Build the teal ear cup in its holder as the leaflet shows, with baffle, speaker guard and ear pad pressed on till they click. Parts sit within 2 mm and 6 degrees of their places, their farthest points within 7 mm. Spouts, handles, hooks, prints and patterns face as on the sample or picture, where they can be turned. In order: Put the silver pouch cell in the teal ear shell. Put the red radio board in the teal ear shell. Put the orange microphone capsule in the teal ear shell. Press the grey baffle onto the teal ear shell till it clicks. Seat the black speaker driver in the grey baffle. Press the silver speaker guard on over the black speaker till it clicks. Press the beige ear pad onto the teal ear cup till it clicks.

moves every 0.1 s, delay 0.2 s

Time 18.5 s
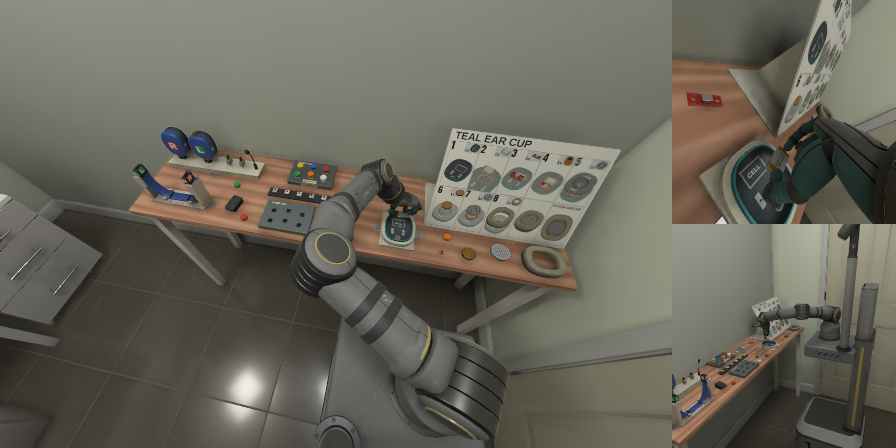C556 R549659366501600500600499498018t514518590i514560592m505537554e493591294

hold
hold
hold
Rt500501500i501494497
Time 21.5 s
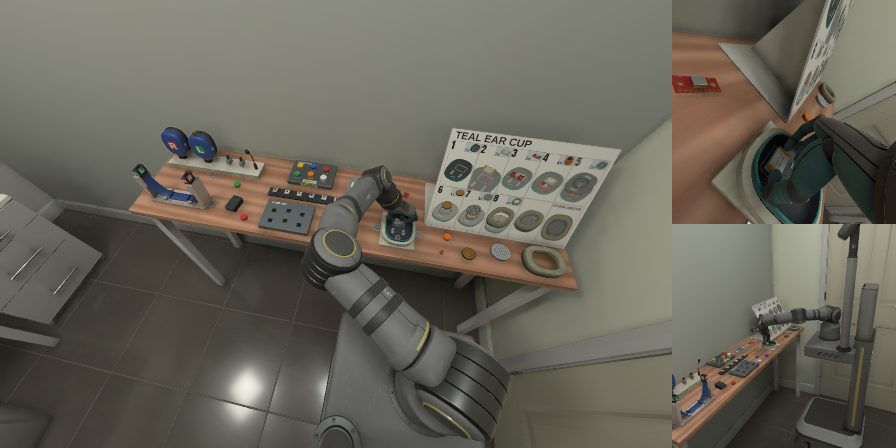C556 R549669367496600500599504484018t514517591i514559591m505537554e496597299

R501496500t499498500m500500505
R501497500t500499499m500500505
Rm500500505
Rm500500504
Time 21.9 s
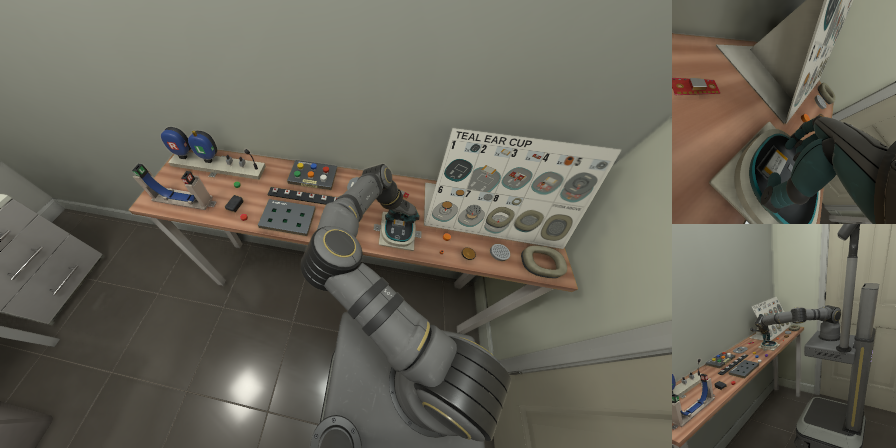C556 R549668367496600500599504484024t513513591i513563591m505537557e496597299

Rt500501500
Rm500500502
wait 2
R500500497500501500500t501505500i501495500
R499500494500502499500t501511500i501489501
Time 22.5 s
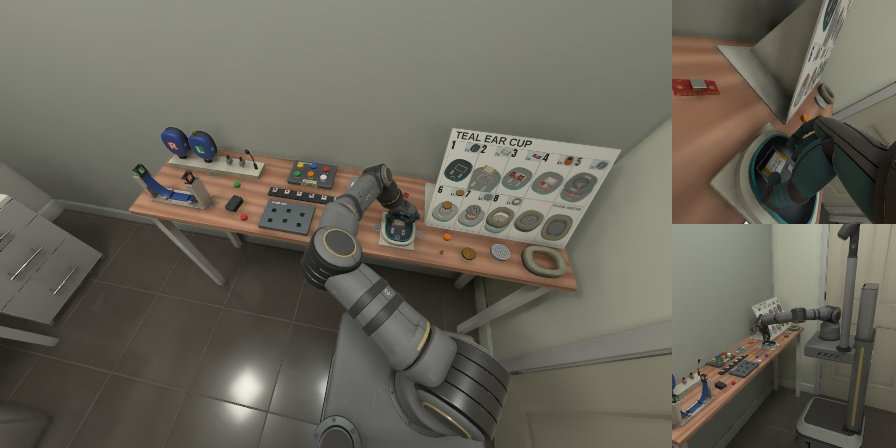C556 R550668367496600500599504484024t513514591i513564591m505537562e496596299

R498499492500503499500t501511500i501488501
R498499492500503498500i501490500
R498499492500503498500t501506500
R498500492500503498500t500504500
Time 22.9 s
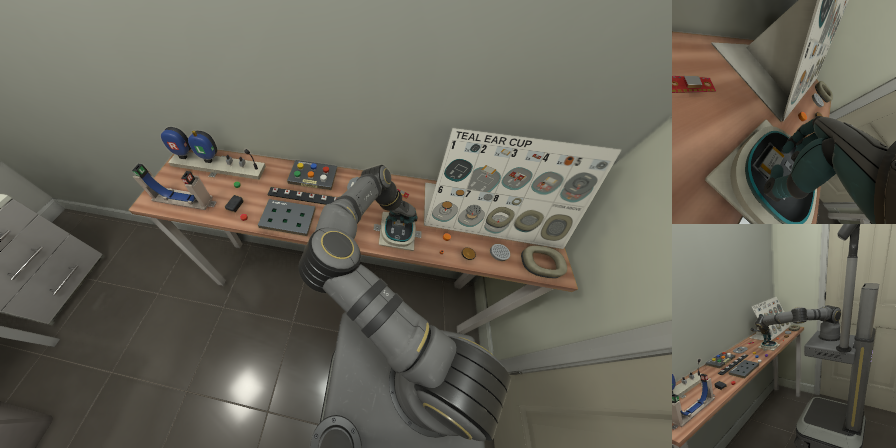C556 R549668365497600500598503482009t514524591i514554592m505537562e495596298

R498501492500503498500t500496499i501496498
R498502492t500504496i502489494m500500498
R499504494499502499500t500500499i500500501m500500501
R500506496t500502501i499503502m500500501
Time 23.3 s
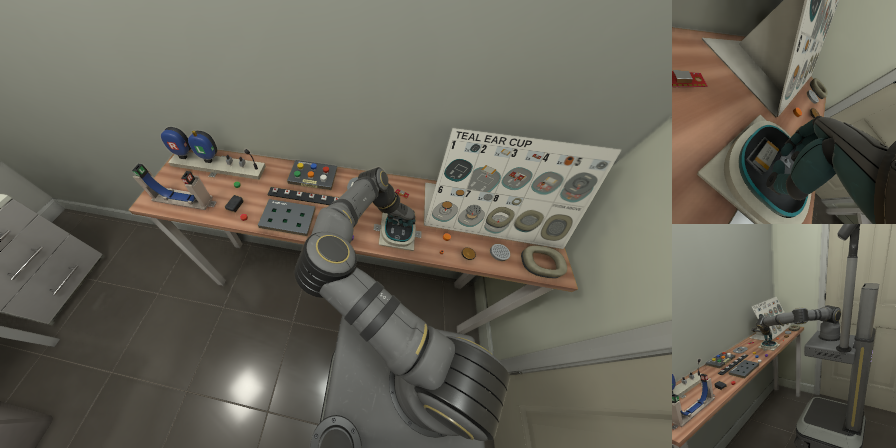C556 R548668363499600501598501479003t515527591i515550591m505537562e494597296

R501508498t500500502i499505503
R501508500500500500500t500501501
R501506501i500501500
R501503503
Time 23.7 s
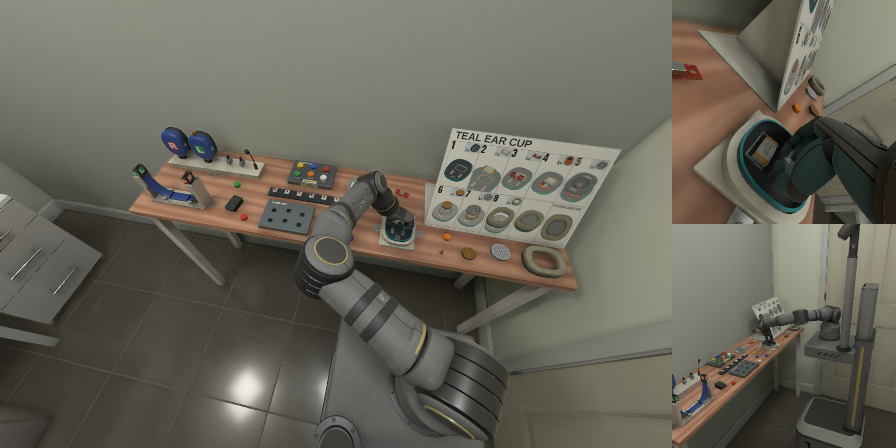C556 R548670361500600500597500477002t515528591i515549592m505537563e493598296

R502501503
R502500504
R502499504
hold
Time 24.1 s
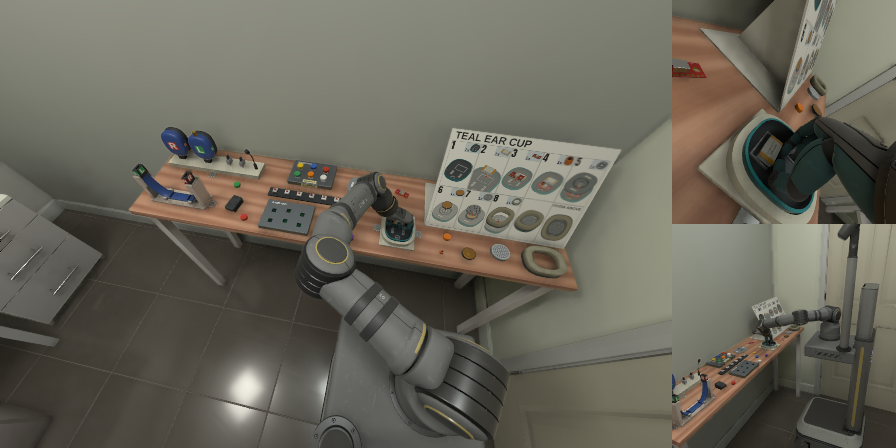C556 R548671362500600500597500477002t515529590i515550592m505537563e493599296

R501499503
R501499501
R501496499
R501492498
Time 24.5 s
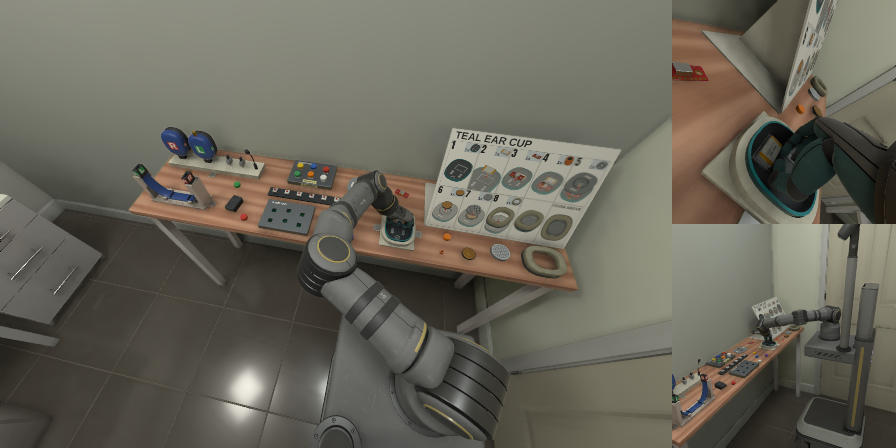C556 R548671363500600500597500477002t515529590i515550592m505537563e494599297

R500489498
R500488499
hold
R501495500
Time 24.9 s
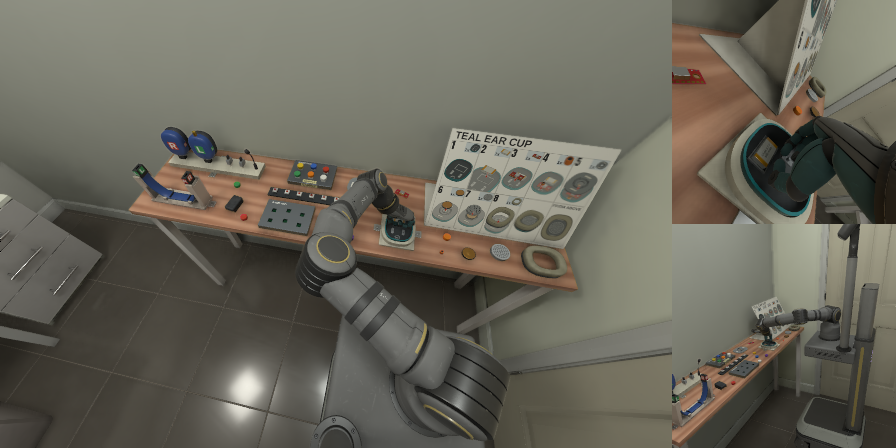C556 R548669362500600500597500477002t515529590i515550592m505537563e494598297

hold
hold
hold
R501493500
R501486501500499500500
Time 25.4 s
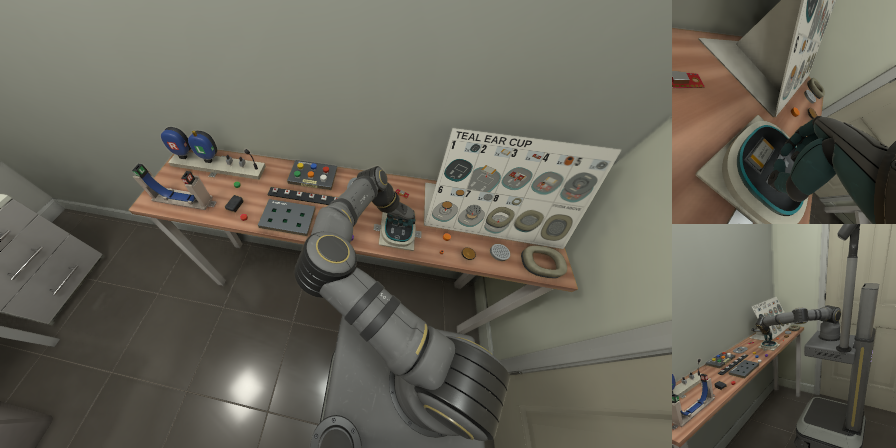C556 R548667362500600500597500477002t515529590i515550592m505537563e494597296

R502478504500495500500
R503474509500490500500
R505474514500483500500e500488497
R505475518500479500500
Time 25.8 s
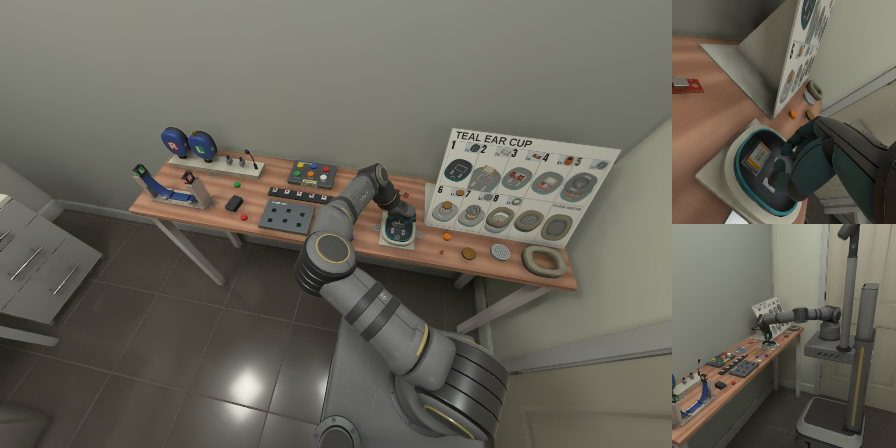C556 R548664363500600500598500479002t515529590i515550592m505537563e494595296

R506478520500476500500
R506480522500475500500
R507484524500475500500
R507488526500475500500
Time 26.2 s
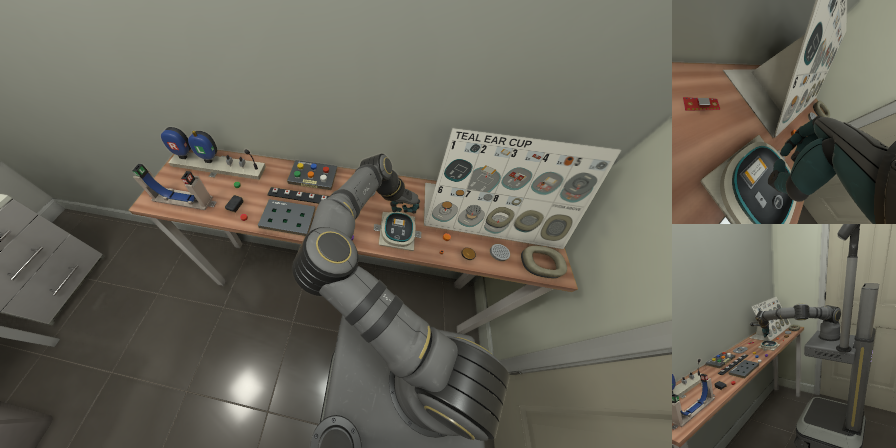C556 R549656368500600500600500500002t515529590i515550592m505537563e494590295

R507492527500475500500
R508496528500475500500
R508498529501475500500
R508500530501476500500
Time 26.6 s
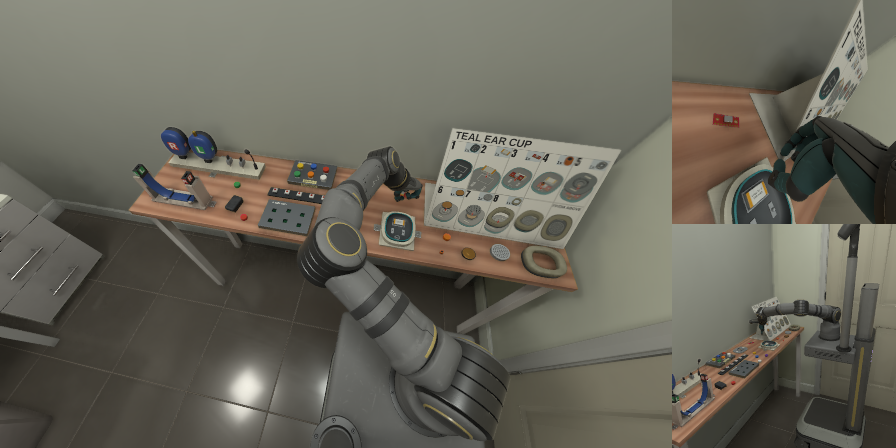C556 R551652376500600499596500528002t515529590i515550592m505537563e497585296

R508502529501476500500
R507504529500475500500
R507507528500475501500
R507509528501475501500
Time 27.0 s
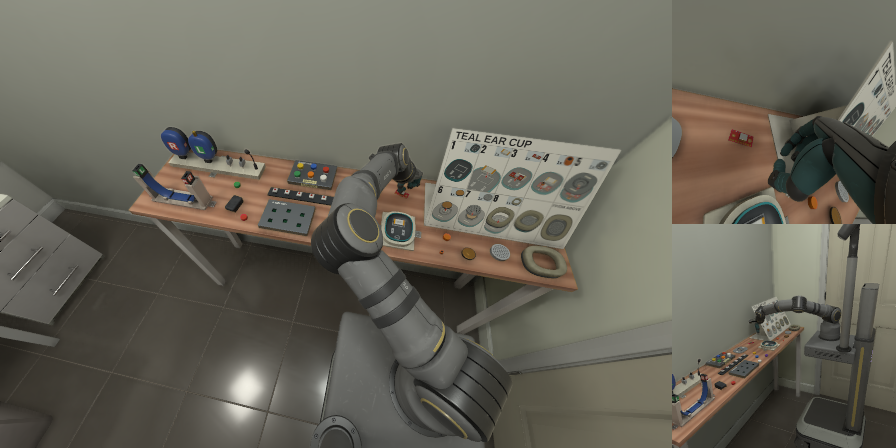C556 R553651384500600500587500550002t515529590i515550592m505537563e503582300

R507511526501476501500
R507511523501478500500
R505509519500482500500
R504507514500487500500
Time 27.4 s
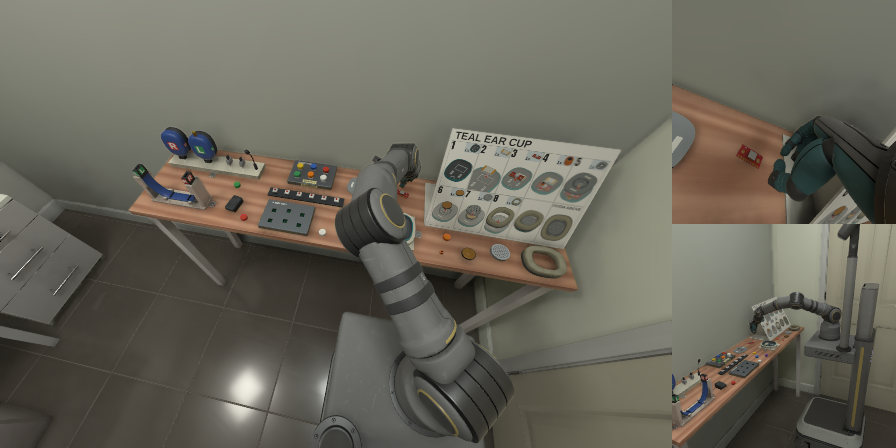C556 R556654395500600500567500575002t515529590i515550592m505537563e513579306

R503504508501492500500
R502502504
hold
R501500500500500501500
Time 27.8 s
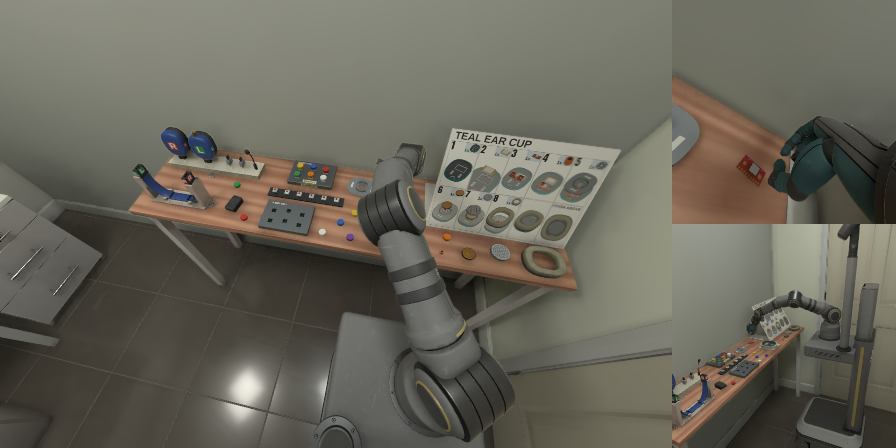C556 R557657400500600499554500584002t515529590i515550592m505537563e520579309

hold
hold
hold
Rt500499501i500501502
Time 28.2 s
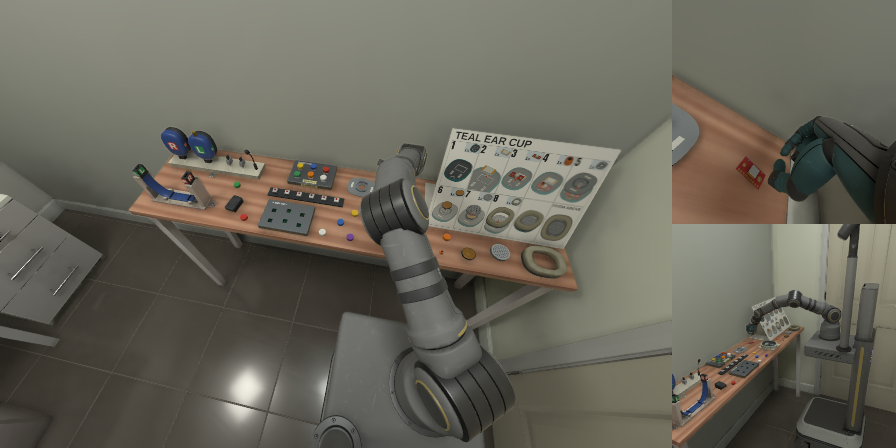C556 R557657400500600500552500586002t515529590i515550592m505537563e521578309

Rt500493506i498509509
Rt499479514i497524514
Rt500468513i498533510
Rt500467507i499529503
Rt498478500i500518498
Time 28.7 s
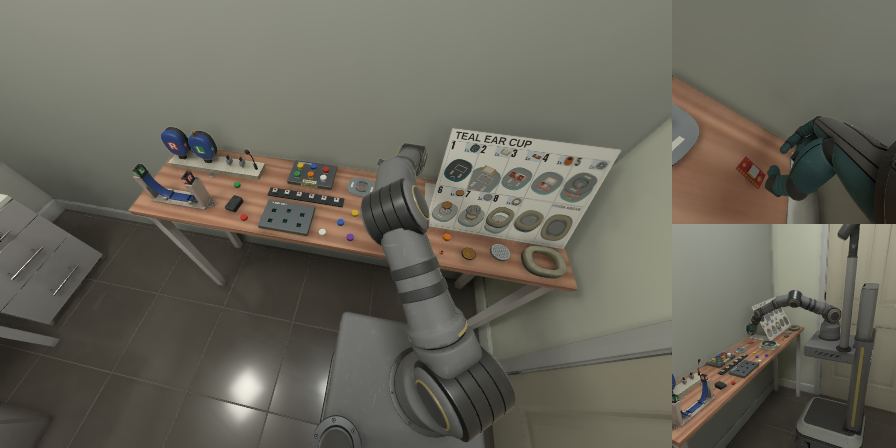C556 R557657400500600500552500585021t515518600i513565604m505537563e521578309

Rt498489498
hold
hold
hold
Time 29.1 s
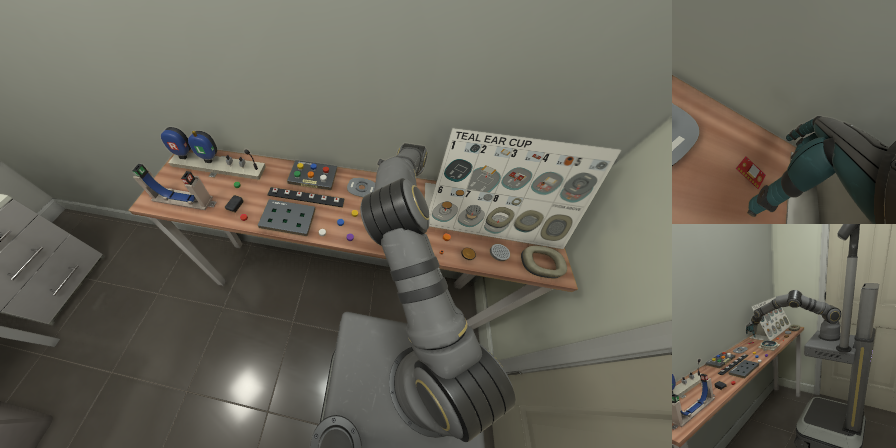C556 R557657400500600500552500585060t513490603i512589604m505537563e521578309

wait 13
R500503500t500510501i500489502
R500506500t500515501i500483502
R500509500t500515501i500484501
R500510499t500512500i500488500
R500511499t500512500i500489500
R500511499t500513500i500488500
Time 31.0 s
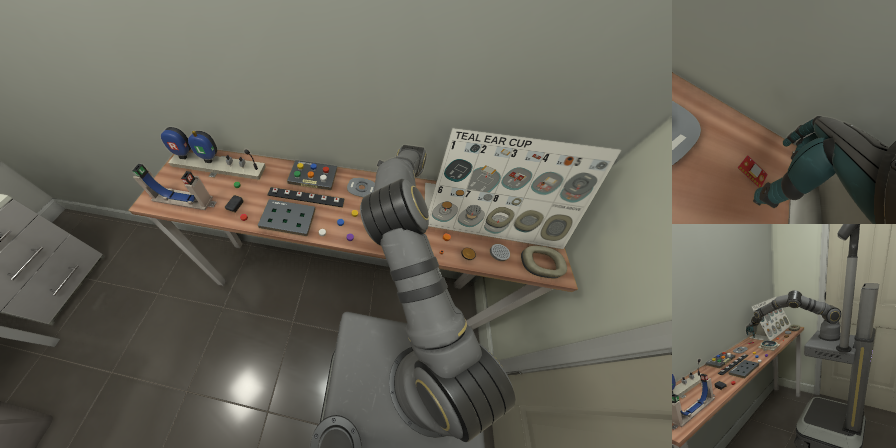C556 R557659400500600500552500585041t513502605i512575605m505537563e521579310

R500511500t500512500i500489500
R500511500t500509500i500494500
R501511500t500501499i501496499
R501511500t501515496i502482495m500500498
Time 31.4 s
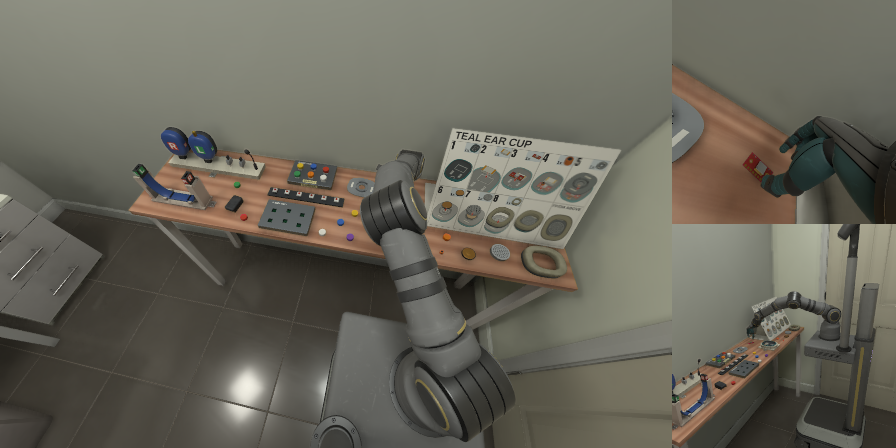C556 R557663400500600500552500585021t513516605i512562605m505537563e521581310

R501511500t500502500i500499500m500500499
R501511499t501511498i501490498m500500499
R501511499t499495501i499508502m500500501
R500511499t500496501
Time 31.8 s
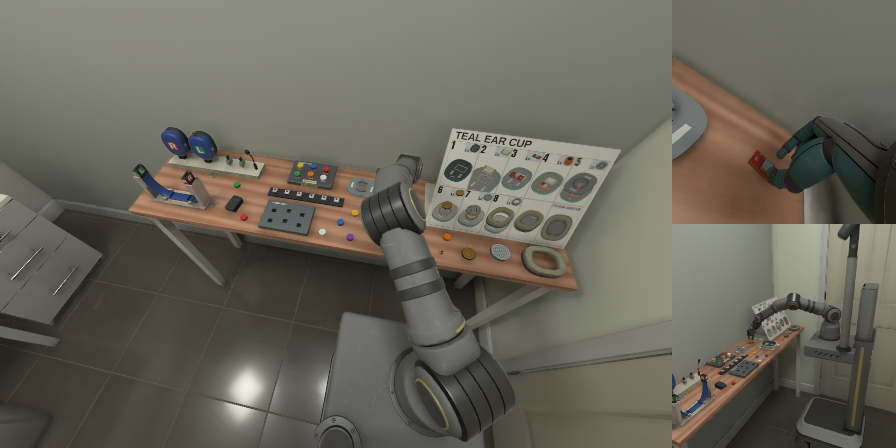C556 R557666400500600500552500585005t513526603i513550603m505537561e521583311

R500511500
R500511500t500497501
hold
hold
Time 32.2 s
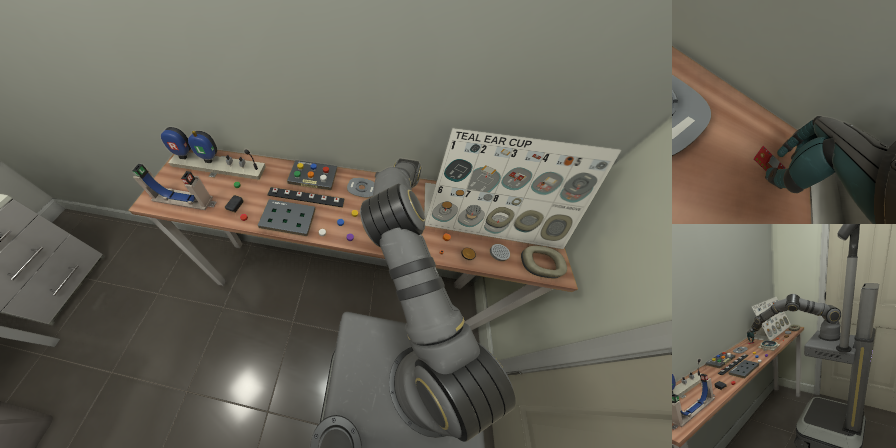C556 R557670400500600500552500585012t513522604i513556605m505537562e522585312

hold
R501501500
hold
R501500500t500506500i500496500
hold
R501499500i500496500
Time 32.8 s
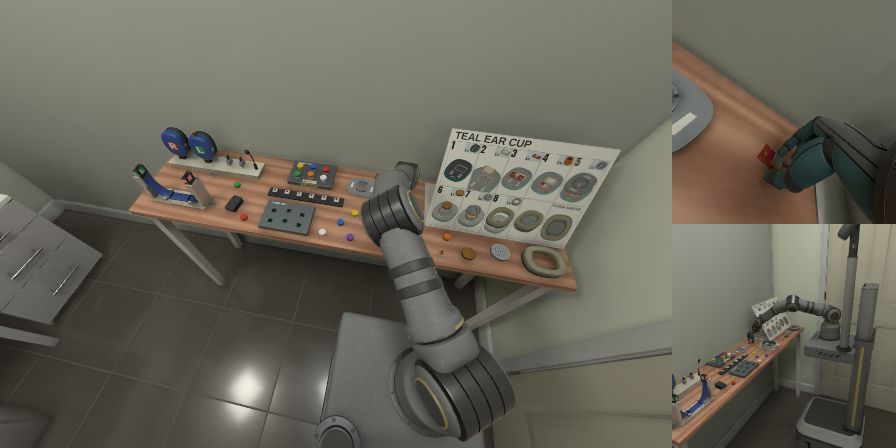C556 R557672400500600500552500585013t513521605i513557605m505537562e522586313

Rt500505500i500496500
Rt500505500i500496500
Rt500505500i501496500
Rt500505500i501495500
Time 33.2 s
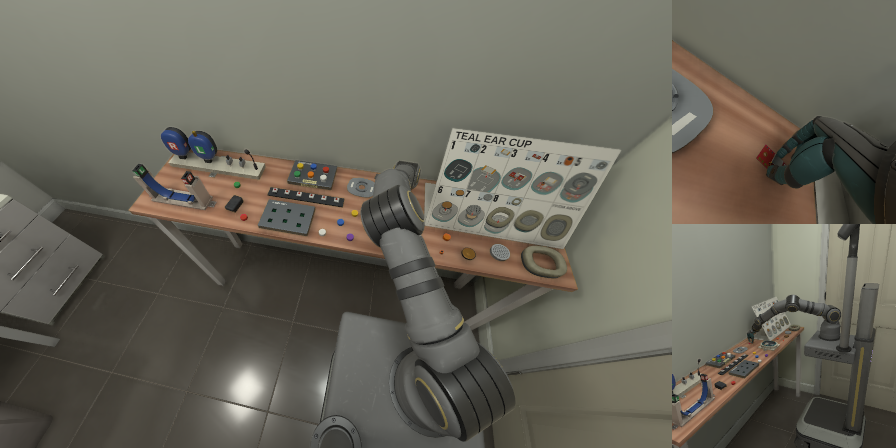C556 R557672400500600500552500585005t513527605i513553605m505537562e522586313

Rt500503499i500497499
Rt500506498i500494498m500500498
Rm500500497
Rt500508498i501492498
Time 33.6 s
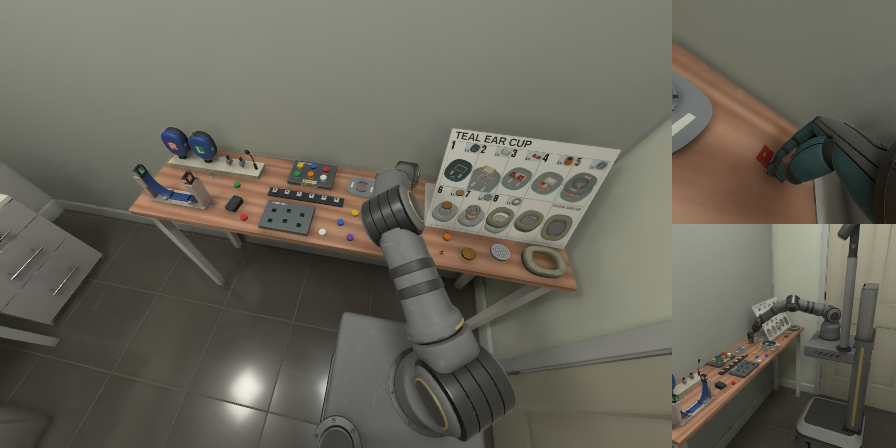C556 R557672400500600500552500585003t513529605i513551606m505537562e522586313

Rm500500497
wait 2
Rm500500497
hold
R500497500
R500491500
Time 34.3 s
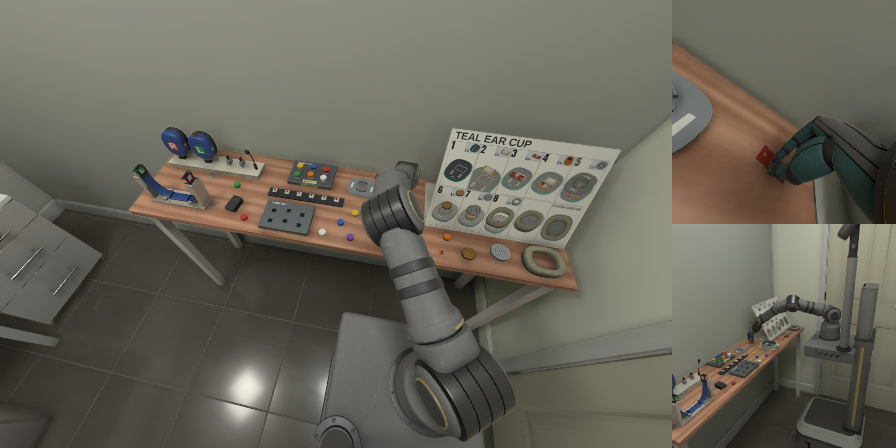C556 R557672400500600500552500585002t513529605i513551606m505537558e522586313

R500482497500499500500
R499473491500497500500
R497465481500495500500e497464482
R494459470500492500500
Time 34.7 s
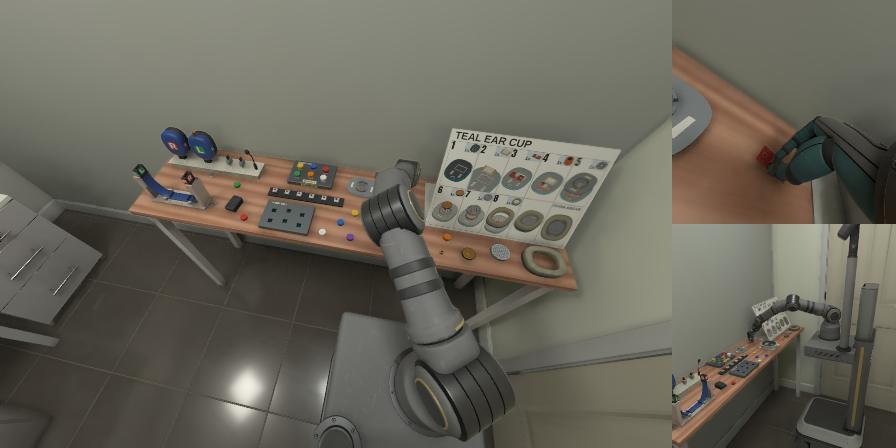C556 R557669400500600500552500586002t512529605i513551606m505537556e522584312

R491459459500490500500
R489465449499488500500
R487478442499488500500
R486491437499488500500
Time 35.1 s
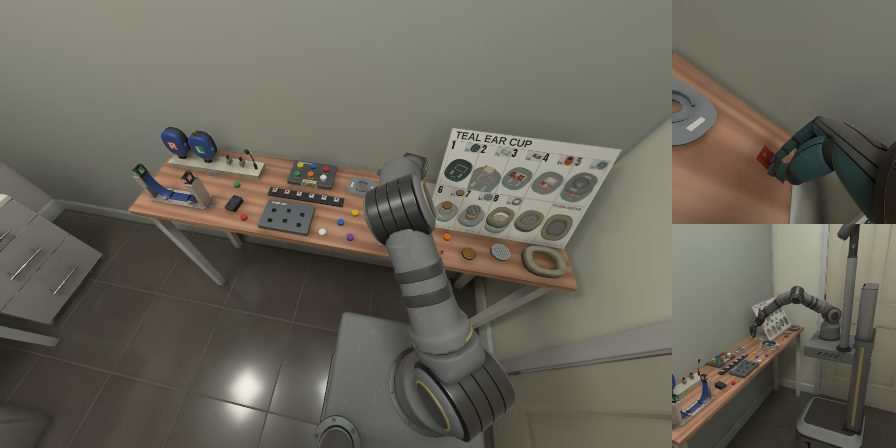C556 R555657392500600501545499589002t512529605i513551606m505537556e522570304

R486504438499488500500
R487513443499489500500
R490517452499490500500
R492516464499492500500
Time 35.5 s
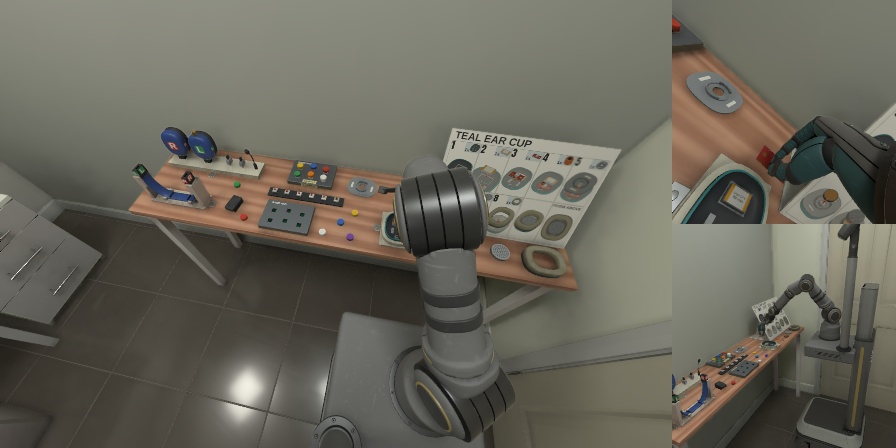C556 R550652373500600500533500594002t512529605i513551606m505537556e528553291

R495511476t502507498i501493498
R497506487
R499502495500499501500
hold
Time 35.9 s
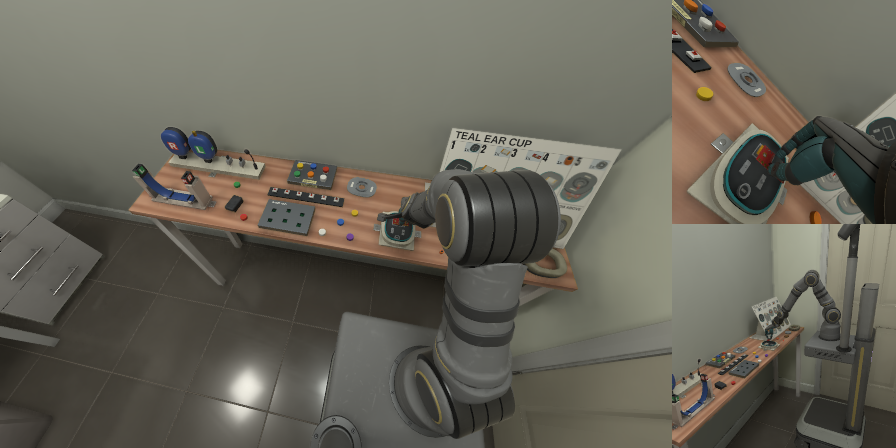C556 R547657360500600500524500597002t512529605i513551606m505537556e536549286

hold
hold
R500500500
hold
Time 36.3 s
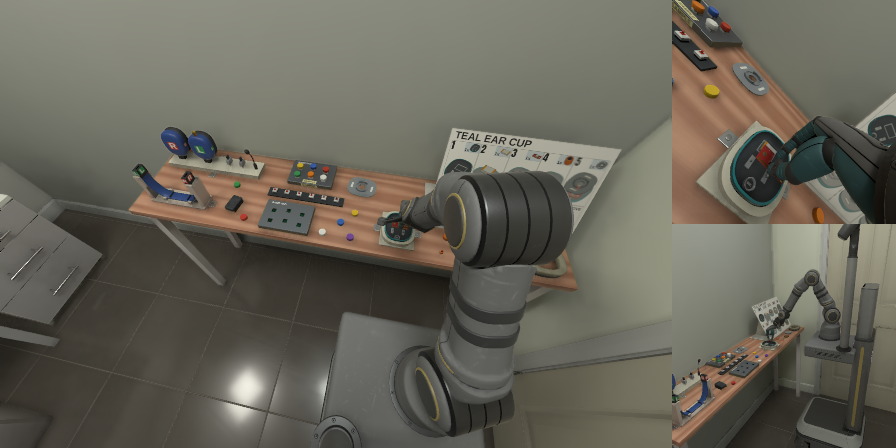C556 R547658358500600500523500597002t513529605i513551606m505537556e538548286

hold
hold
hold
R500500500
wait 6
R502508501500498499500
R503515502500496499500
R503520503500496500500
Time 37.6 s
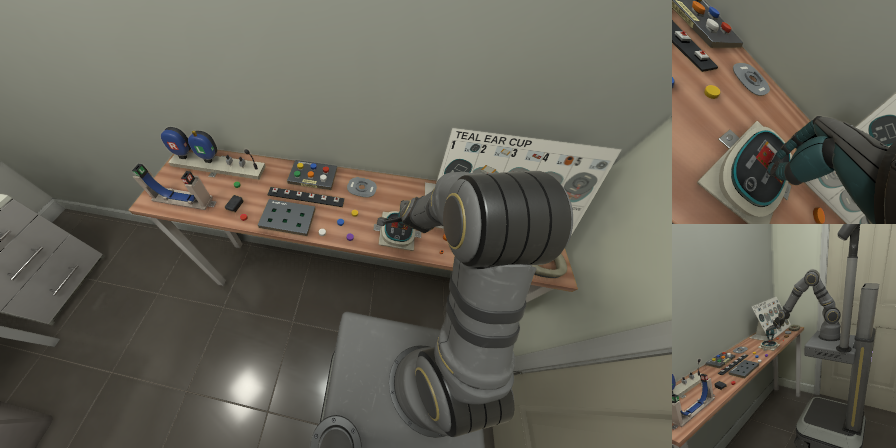C556 R547658358500600500523500597002t513529605i513551606m505537556e538548286

R502519502
R501516501
R501513501500499500500
R501511500t499507498
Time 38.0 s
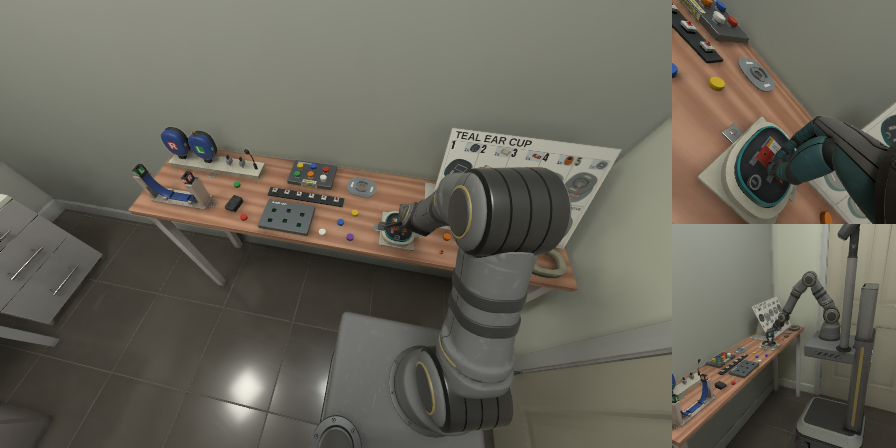C556 R547663359500600500519500598002t513529605i513551606m505537556e541551290

R500510500
hold
hold
R501502500
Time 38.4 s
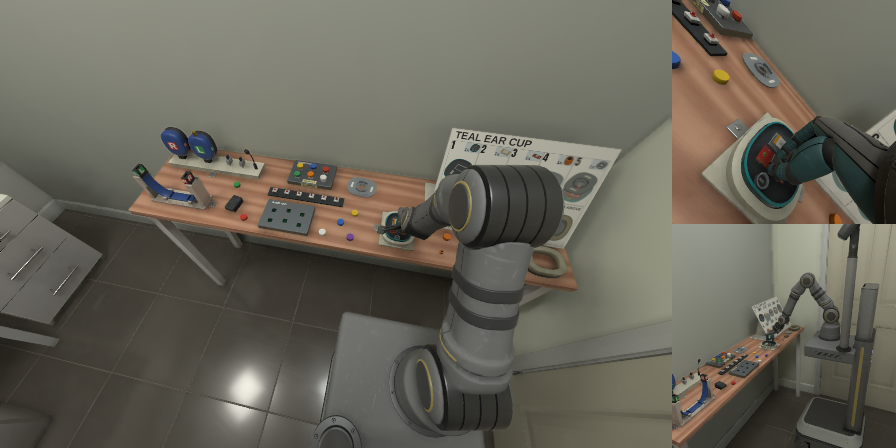C556 R547667359500600500518500598002t513529605i513551606m505537556e543553293

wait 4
R501501500t500504499i500496499
Rt500501500i500501500
R501500500t500499500
Rt500498500i500502500
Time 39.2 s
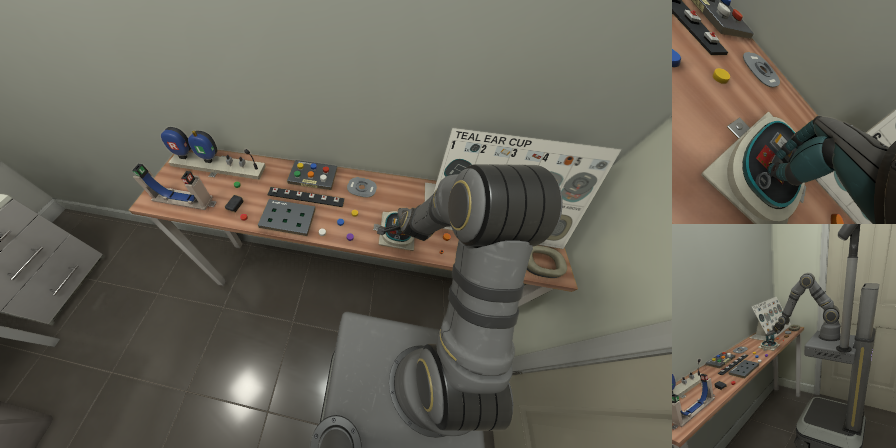C556 R547668359500600500518500598002t513529605i513551606m505537556e543553294

Rt500497500i500502500
Rt500496500i500503500
Rt500493500i500505500m500500502
Rt500493500i500503500m500500504
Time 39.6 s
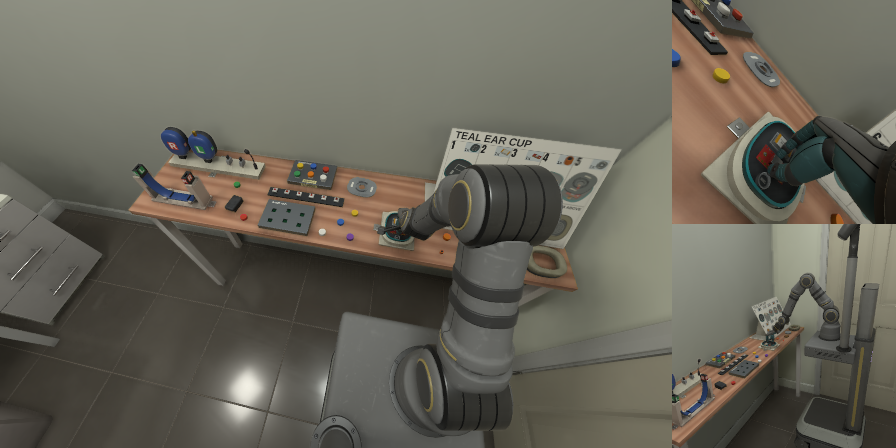C556 R549671361500600500518500598004t513528605i513552606m505537556e545556295

Rt500493500m500500504
Rm500500504
Rt499494500
Rt499494500
